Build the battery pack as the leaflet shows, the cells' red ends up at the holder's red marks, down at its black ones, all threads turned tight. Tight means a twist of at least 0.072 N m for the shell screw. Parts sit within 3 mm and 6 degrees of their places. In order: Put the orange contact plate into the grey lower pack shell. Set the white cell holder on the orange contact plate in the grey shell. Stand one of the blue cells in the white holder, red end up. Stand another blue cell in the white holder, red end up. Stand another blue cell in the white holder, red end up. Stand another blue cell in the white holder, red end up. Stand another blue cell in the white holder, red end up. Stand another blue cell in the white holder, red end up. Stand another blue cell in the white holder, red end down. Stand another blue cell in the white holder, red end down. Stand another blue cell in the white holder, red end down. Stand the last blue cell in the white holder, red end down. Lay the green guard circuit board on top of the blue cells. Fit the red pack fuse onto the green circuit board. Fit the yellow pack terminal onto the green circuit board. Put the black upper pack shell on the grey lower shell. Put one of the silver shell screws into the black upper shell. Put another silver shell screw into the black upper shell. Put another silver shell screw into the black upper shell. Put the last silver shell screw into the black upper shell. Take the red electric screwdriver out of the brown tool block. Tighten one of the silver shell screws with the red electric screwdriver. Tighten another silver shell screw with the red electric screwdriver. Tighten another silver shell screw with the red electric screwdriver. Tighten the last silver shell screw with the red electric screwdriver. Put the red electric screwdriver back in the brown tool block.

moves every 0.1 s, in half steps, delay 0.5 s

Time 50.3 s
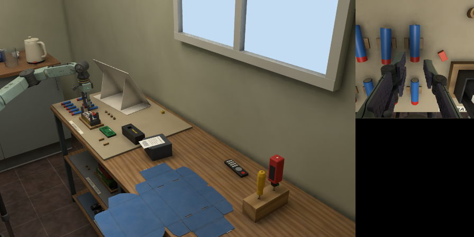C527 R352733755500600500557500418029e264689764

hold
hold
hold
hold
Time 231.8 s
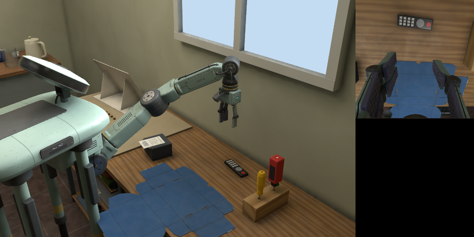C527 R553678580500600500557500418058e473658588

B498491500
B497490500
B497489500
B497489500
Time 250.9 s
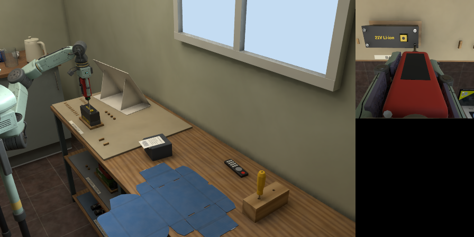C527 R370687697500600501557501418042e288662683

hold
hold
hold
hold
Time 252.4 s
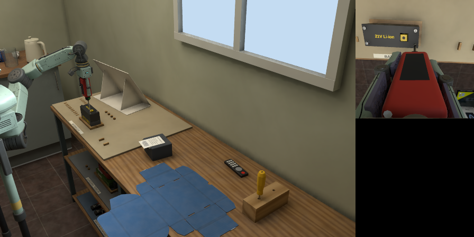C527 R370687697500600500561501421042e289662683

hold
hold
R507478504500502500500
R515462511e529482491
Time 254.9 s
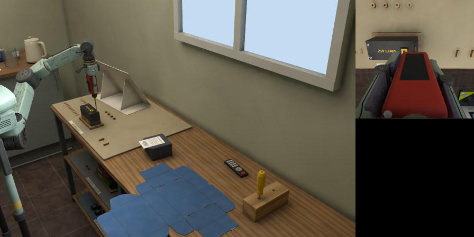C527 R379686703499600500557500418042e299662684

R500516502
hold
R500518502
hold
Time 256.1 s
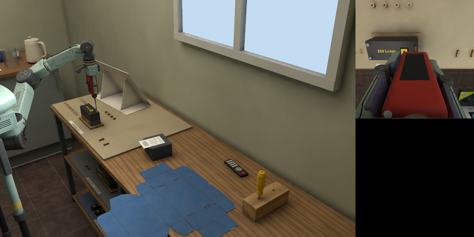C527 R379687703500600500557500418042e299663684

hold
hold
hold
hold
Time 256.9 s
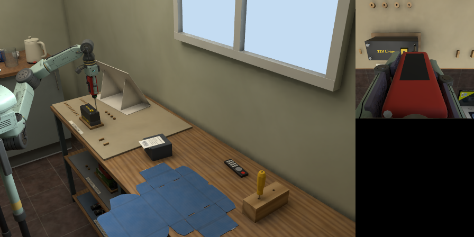C527 R379687703500600500557500418042e299663684

hold
hold
hold
hold
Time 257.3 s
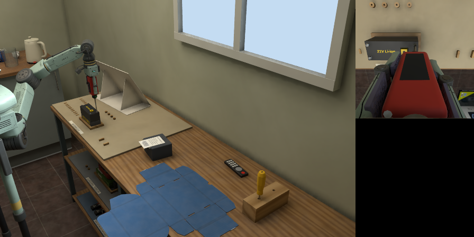C527 R379687703500600500557500418042e298663684

hold
hold
hold
hold
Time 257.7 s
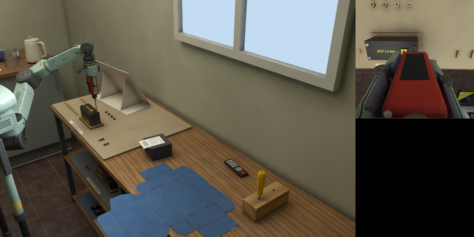C527 R379687703500600500558500418042e298663684

hold
hold
hold
hold
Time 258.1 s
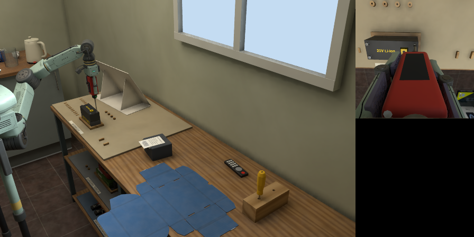C527 R379687703500600500559500419042e298663684

R500508500500500502500
R500504500500494502500
R500498500
R500492502e503490495
R500482500e504486493
R500474500e506486490
R500480498
hold
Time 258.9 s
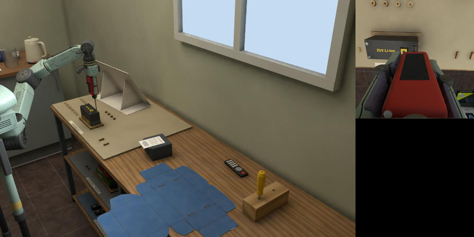C527 R379687703499600500560500420042e298663684

hold
hold
R493482512
R482468527
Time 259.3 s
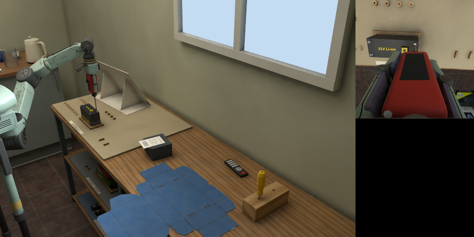C527 R379684703499600500560501420042e299661683

R467468550500502498500e492490494
R455478565500504500500e483488492
R453488568500504500500e484490494
R456494563e488494495
R456502565502504500500e489500499
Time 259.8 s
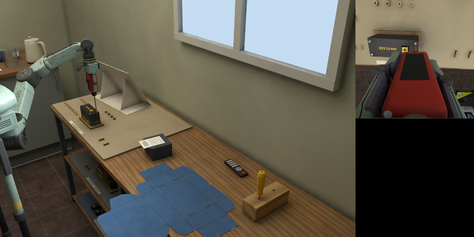C527 R378683704499600500560501420042e300660682

R454506569e492504502
R463516557500502500500e491508506
R476522535500502502500
R489518515
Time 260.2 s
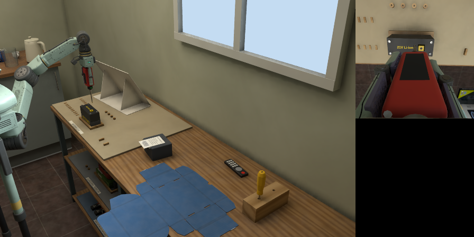C527 R370678716499600499559500419042e298658681

hold
hold
hold
hold
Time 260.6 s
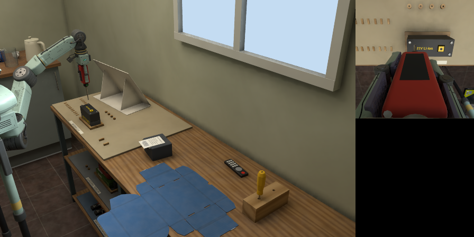C527 R361680729500600499557499418042e296659681

R500510500
R500522500500500498500
R500524500
R500518500
R500512498
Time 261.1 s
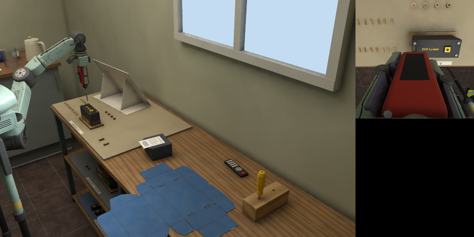C527 R360682730499600500556500417042e295660682

R500512500
R500514502
hold
hold
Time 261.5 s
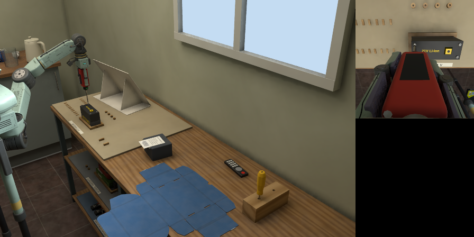C527 R360686731499600499556500417042e293662683

R500516502
hold
hold
R502516501
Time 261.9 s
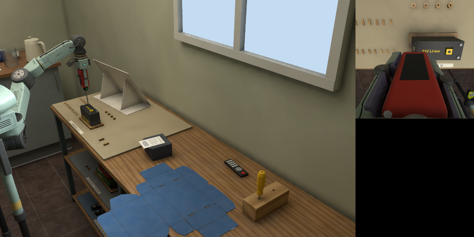C527 R360686730500600500556500417042e292662683

hold
hold
R500518502
hold
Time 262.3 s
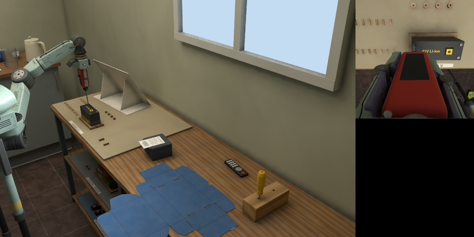C527 R359686730500600500556500417042e292662683

hold
hold
R502518501
hold
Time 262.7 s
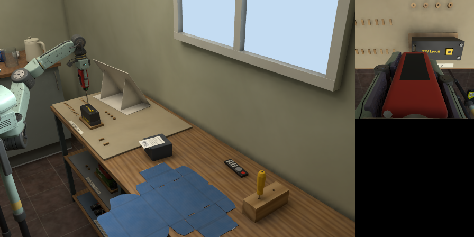C527 R360687730499600500556500417042e292662683

hold
hold
hold
R500516502
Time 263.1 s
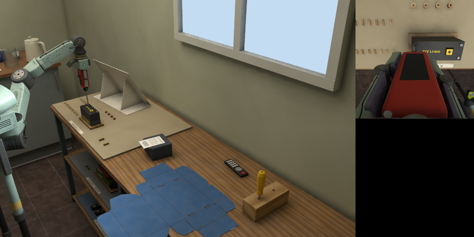C527 R360687730500600500556500417042e292662683

hold
hold
hold
hold
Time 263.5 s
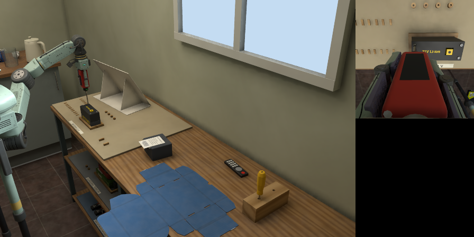C527 R360687730500600500556500417042e292662683

hold
hold
hold
hold
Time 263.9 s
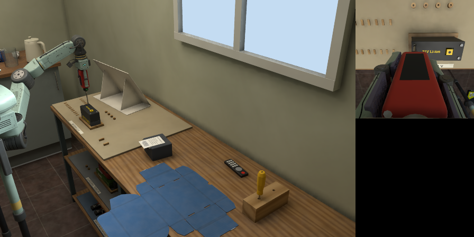C527 R360687730500600500556500417042e292663683

hold
hold
hold
hold
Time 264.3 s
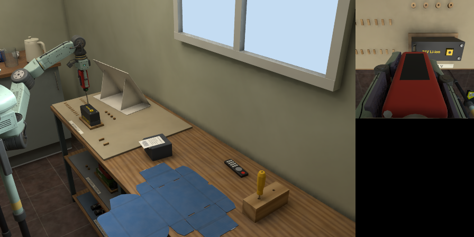C527 R360687730500600500557500418042e292663684

hold
hold
hold
hold
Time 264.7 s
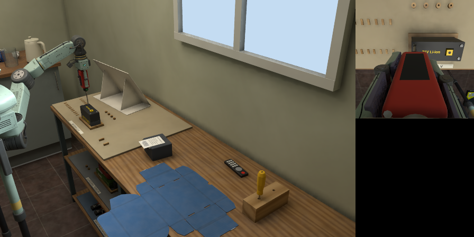C527 R360687730500600500557500418042e292663684

hold
hold
hold
hold
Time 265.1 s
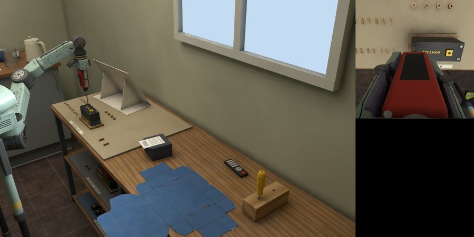C527 R359687730500600500558500419042e292663684

R502508500498500500500
R502504500498494500500
R500498500
R500492500
R500482500500500500500
R501474498e510484491
R500480498e506486492
Re501494496
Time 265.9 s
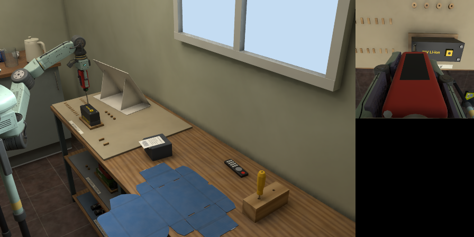C527 R360687730500600500559500420042e292663683

hold
hold
R502480493
R504466483
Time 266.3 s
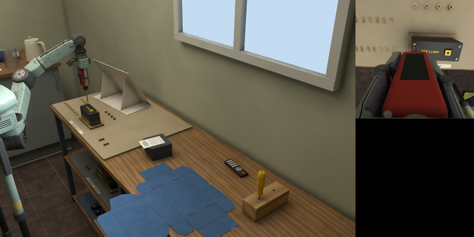C527 R360685730500600499560500420042e293661683

R508466465
R507480455500502502500
R492488459500506500500e473488490
R473494476500506500500e463492491
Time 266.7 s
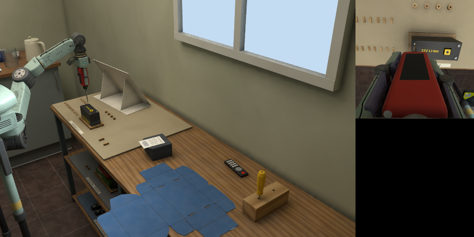C527 R360684730499600499560500420042e293661682

R459498500498504499500e464500495
R457506519498504500500e471506499
R467518523
R481524513
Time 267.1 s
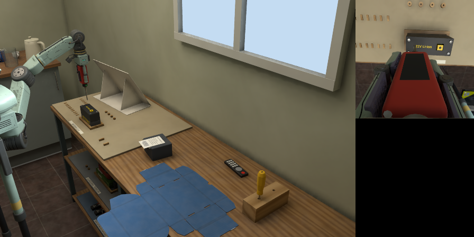C527 R361678724499600500560500420042e294658681

R491516504
hold
R500498500
hold
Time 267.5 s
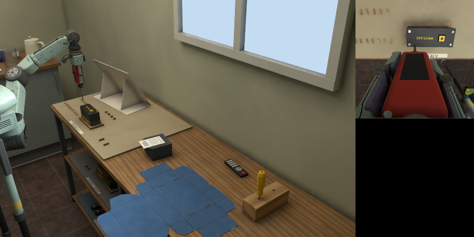C527 R354678723500600499557500418042e286658679

R500500500
R500512500
R500522500500502500500
R500522502
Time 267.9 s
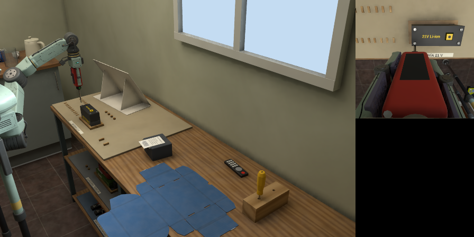C527 R351682725499600499556500417042e283659680

R500518500
R500512500
R500514500
hold
R500516502
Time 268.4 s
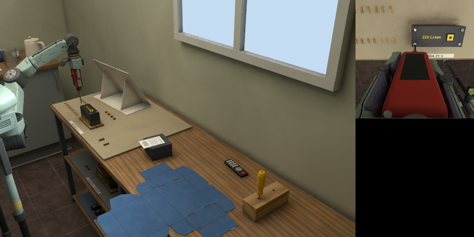C527 R351685725499600500556500417042e283661681

hold
hold
hold
R500516502
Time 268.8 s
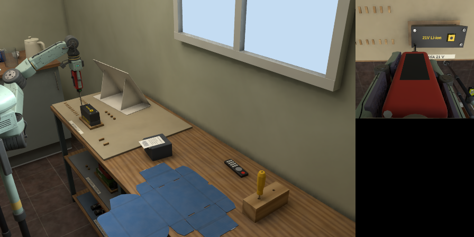C527 R351686725499600500556500417042e282662681

R500518502
hold
hold
hold
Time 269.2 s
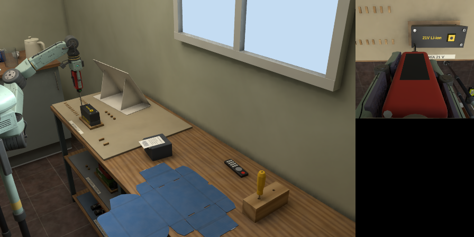C527 R351686725499600500556500417042e282662681

R501518504
hold
R500518502
R500518502
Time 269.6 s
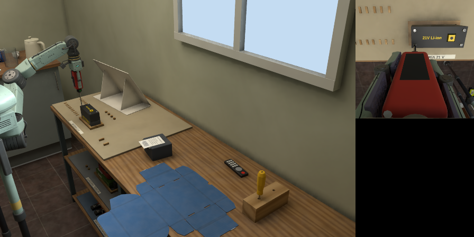C527 R351686725499600500556501417042e281662681

hold
hold
hold
hold
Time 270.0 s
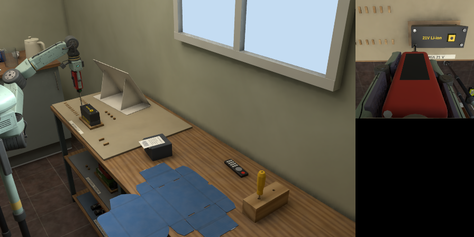C527 R351687725499600500556500417042e282662681

hold
hold
hold
hold
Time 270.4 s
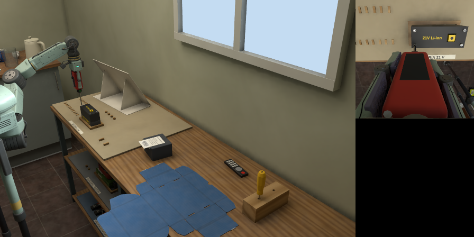C527 R351687725499600500556501417042e281662681

hold
hold
hold
hold
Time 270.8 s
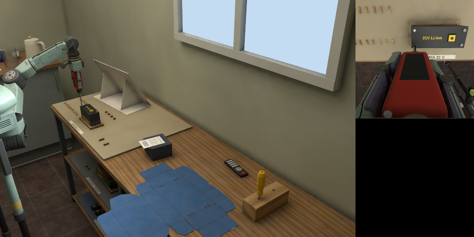C527 R351687725499600500556501417042e281662681

hold
hold
hold
hold
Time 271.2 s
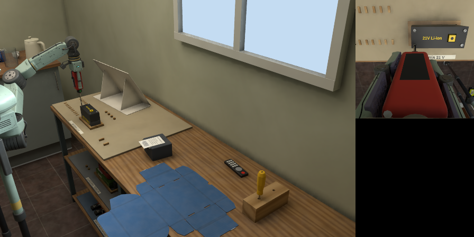C527 R351687725499600500556500417042e281662682

hold
hold
hold
hold
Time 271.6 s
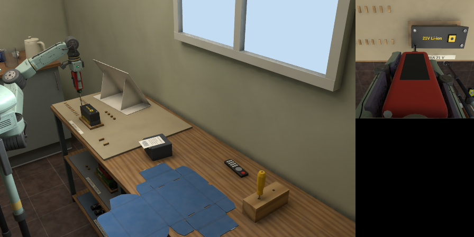C527 R351687725499600500556500417042e281662682

hold
hold
R500510502500498500500
R500506502500494500500e499496496
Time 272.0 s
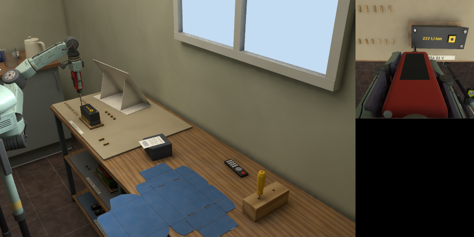C527 R351687725499600500558500418042e281662681

R500500502e501494496
R500492502e503494497
R500482500500498500500e505492497
R500474500e507488494
hold
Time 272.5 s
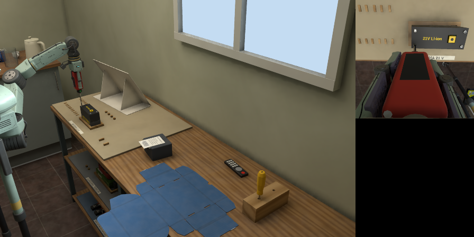C527 R351687725499600500558500419042e281662681

R500494500
hold
hold
R504482484
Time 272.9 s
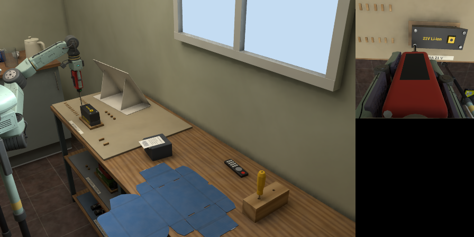C527 R351685725499600499560500420042e282661681

R510470467
R519468435
R527478411500502500500e489478482
R531488395
R534494388
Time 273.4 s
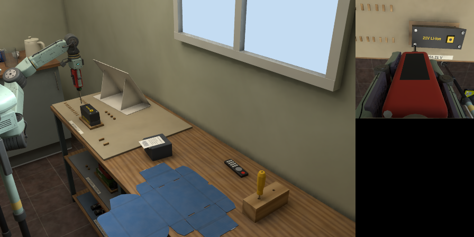C527 R351684725499600500560500420042e283660680

R535496386e501496496
R536498388e509500502
R533498393e516500504
R530498400e521498503
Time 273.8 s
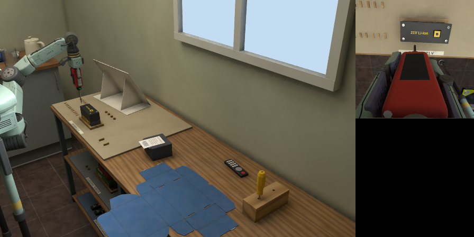C527 R355679713499600500560501420042e282656678

R525498417e521500503
R518498442e517502504
R509500469
hold
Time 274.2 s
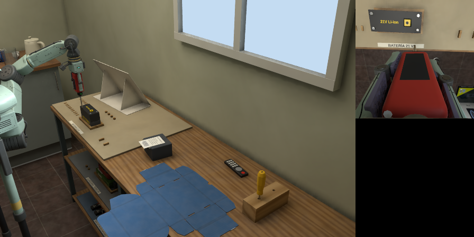C527 R363678690499600500560501420042e282654676

R500498500
hold
hold
B500499500
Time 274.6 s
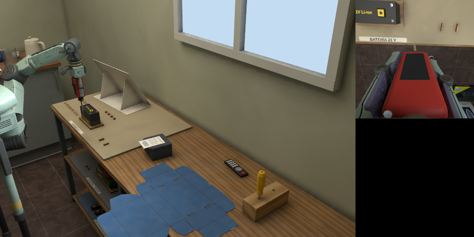C527 R368678673499600500560501420042e286654677

B500497500
B500494500
B500491500
B500489500
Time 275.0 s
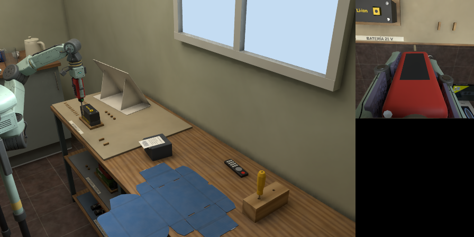C527 R368678672499600499560500420042e286654677

B500487500
B499485500
B499482500
B500480500
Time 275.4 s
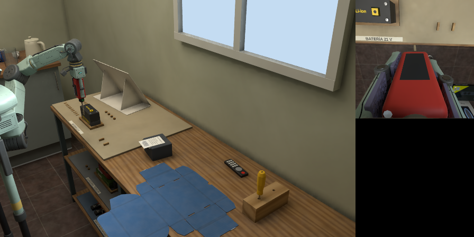C527 R370678671499600499560500420042e287654676

B500478500
B500476500
B499474500
B499471500
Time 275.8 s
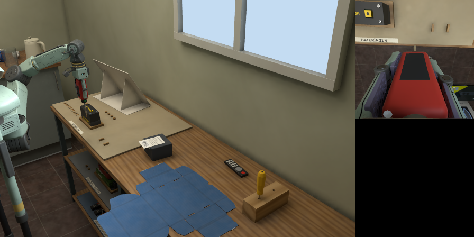C527 R374679667499600499560500420042e291654673

B499470500
B500468500
B500466500
B499464500
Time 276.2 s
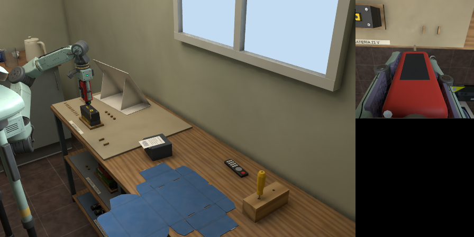C527 R381678661499600499560500420042e298654667

B499463500
B499461500
B499460500
B499459500
